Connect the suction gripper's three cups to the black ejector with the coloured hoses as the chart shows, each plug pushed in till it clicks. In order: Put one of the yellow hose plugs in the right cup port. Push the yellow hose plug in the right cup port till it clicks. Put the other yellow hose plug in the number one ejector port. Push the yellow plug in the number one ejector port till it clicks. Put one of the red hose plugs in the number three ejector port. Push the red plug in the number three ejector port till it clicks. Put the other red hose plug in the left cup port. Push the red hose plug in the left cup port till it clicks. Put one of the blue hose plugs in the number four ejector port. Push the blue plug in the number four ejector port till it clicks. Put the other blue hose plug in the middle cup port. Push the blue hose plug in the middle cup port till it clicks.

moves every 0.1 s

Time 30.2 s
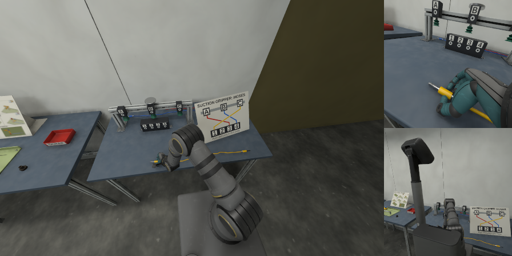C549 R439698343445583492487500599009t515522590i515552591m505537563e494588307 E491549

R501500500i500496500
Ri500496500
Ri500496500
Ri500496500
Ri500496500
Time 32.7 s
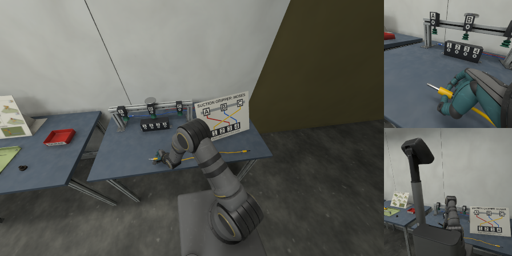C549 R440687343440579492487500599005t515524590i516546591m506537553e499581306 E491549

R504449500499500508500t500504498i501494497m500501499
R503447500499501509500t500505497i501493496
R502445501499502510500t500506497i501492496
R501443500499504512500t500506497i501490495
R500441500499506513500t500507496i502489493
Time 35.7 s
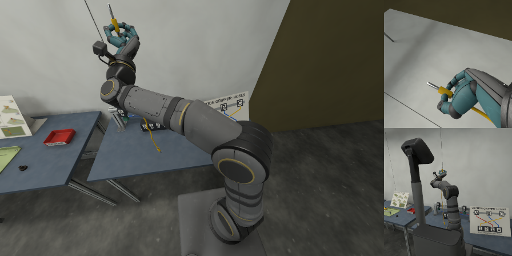C549 R444520360441447561572500570004t516526590i517546592m506538552e519551273 E491549

R508475518505505506500
R505486509503503503500i501488493
R503494504
hold
hold
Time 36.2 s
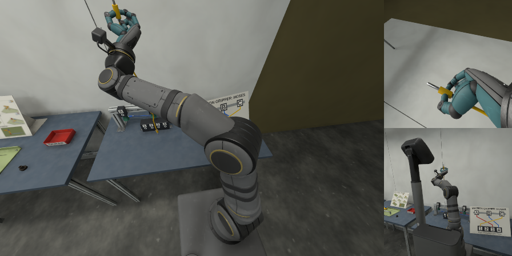C549 R446515363445443561574500567003t516526590i516546592m506538552e517553278 E491549

hold
hold
hold
hold
B502505500
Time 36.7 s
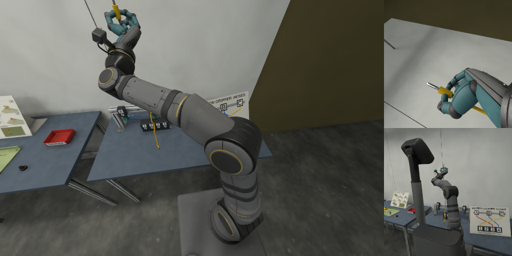C549 R446516363445443561574500567003t516526590i516546592m506538552e517553278 E491549

B506517500
B510531500
B514542500
B518551500
Rt500504498i502491495 B520557500
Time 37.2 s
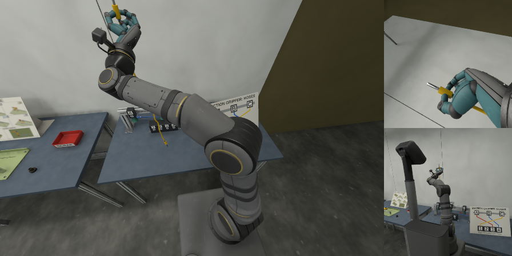C549 R446515363445443561574500567003t516526590i516546592m506538552e519553277 E491549

Rt500500499i501494496 B520560500
Ri499494496 B520558500
B518552500
Ri499495497 B515542500
B510531500
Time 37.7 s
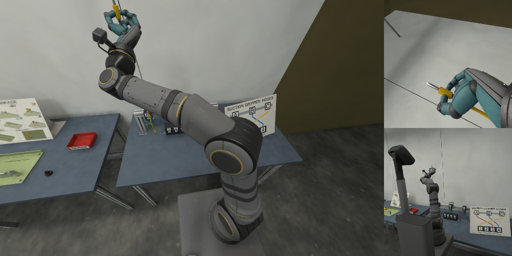C549 R446516363445443561574500567005t516524590i516546591m506538552e520553277 E491549

B506517500
hold
hold
hold
hold
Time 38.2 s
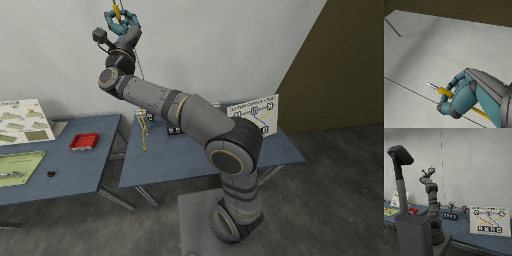C549 R446515363445443561574500567005t516524590i516546591m506538552e517553277 E491549

hold
hold
hold
hold
R504505500499501500500
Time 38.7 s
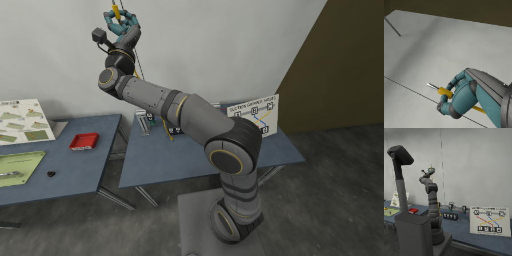C549 R446516363445443561574500567005t516524590i516546591m506538552e517553278 E491549

R508512500499502499500
R512523500498503498500
R515532499498505498500
R518543498496506498500t499503498i501494497
R521550498496508498500t499505498i501493496
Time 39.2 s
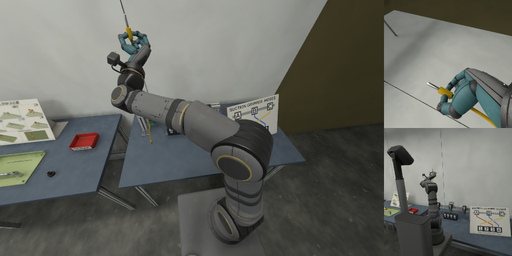C549 R451530362448447567578500562005t515525590i516546591m506538552e519552274 E491549

R524554498494510497500t500506498i502492496
R526555499494512497500t500507497i502491495
R529555498493513497500t501508496i502489494
R531555498492514497500i500489493
R531554498491514497500
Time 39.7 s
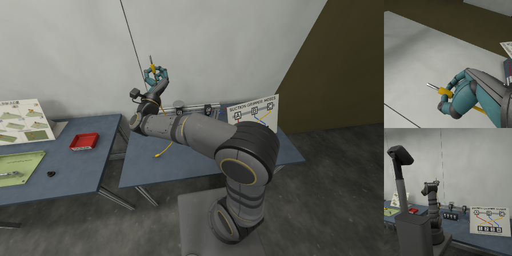C549 R464556361459457580589502546004t515526590i516546591m506538552e521551273 E491549

R531553498491515497500
R531554499492515497500
R531554499492515497500
R532554499491515497500
R532553500491515498500
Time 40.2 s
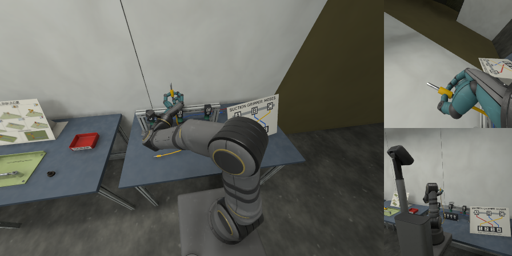C549 R479581361477470593597501525004t515526590i516546591m506538552e518552277 E491549

R532552504489515498500
R532551508488514499500
R533550512486514500500
R534548515485514501500
R534547519484514502500
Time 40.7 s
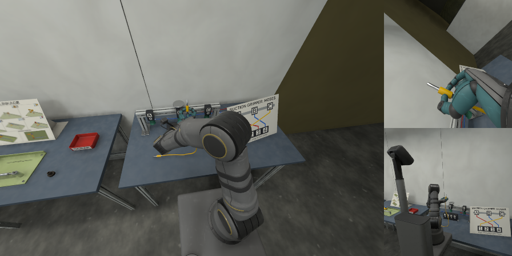C549 R495605365498489599600503502004t515526590i516546591m506538552e515557287 E491549

R533546520483514502500
R534547521483514502500
R534546521483513502500
R534546521483513502500
R534546521482513503500
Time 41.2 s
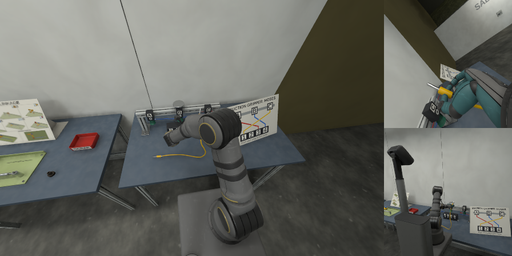C549 R511627375520516597598503479004t515526590i516546591m506538552e515564298 E491549

R532545521482512503500
R531542521483511502500
R527536519483507502500
R523530516483503502500
R517522514482497502500
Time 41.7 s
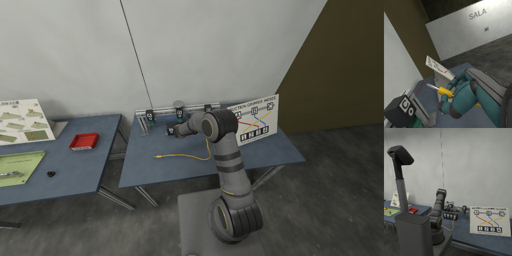C549 R523645382531540586594499466004t515526590i516546591m506538552e517572308 E491549

R512515512482493502500
R508510512482489502500
R507507511482488502500t500506496i502490494
R506507511482487502500t500505497i502492495
R506506511482488502500t499503498i501493496
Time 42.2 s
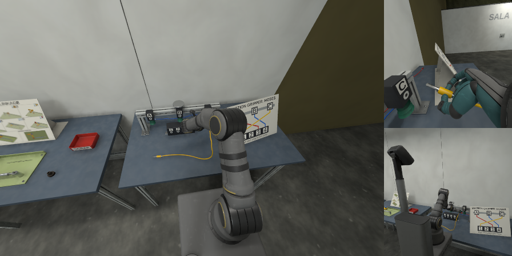C549 R527652388516566573599494484004t515526590i518546592m506538552e523571308 E491549

R506507511482488503500t499500499i500495497
R506507511482488503500
R505507511483487503500
R505507512483487502500
R505507510484489502500t501502499
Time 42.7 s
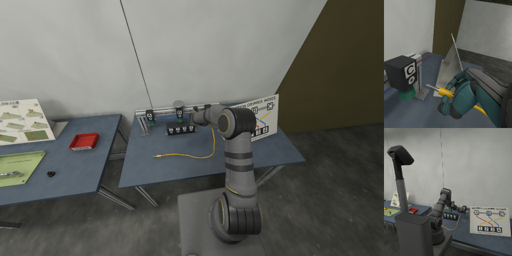C549 R528656393500584554600496505005t514524590i516546591m506538552e529570308 E491549

R505506509486491502500
R503503506490493502500
R502502504494495501500
R501501502497497500500
hold
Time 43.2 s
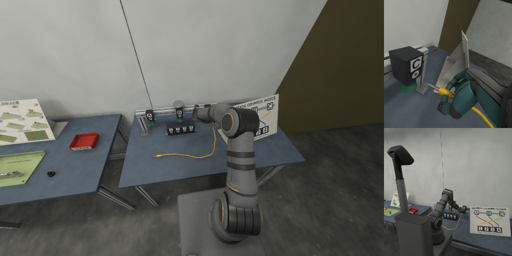C549 R529657394495590542599499514005t515525590i516546591m506538552e533572310 E491549

R501500501
hold
hold
hold
hold
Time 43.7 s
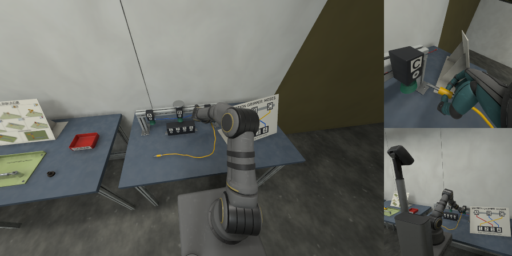C549 R529657395495590542599499514005t515525590i516546591m506538552e533572310 E491549

hold
R500500499
R499500499
hold
R500499500
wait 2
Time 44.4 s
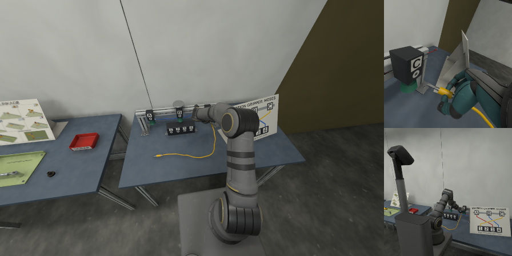C549 R529657394495590542599499514005t515525590i516546591m506538552e533572310 E491549

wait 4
R500500502
R501500505501500501500
R501501509503500501500
R502501511505500501500
R501501513506500501500
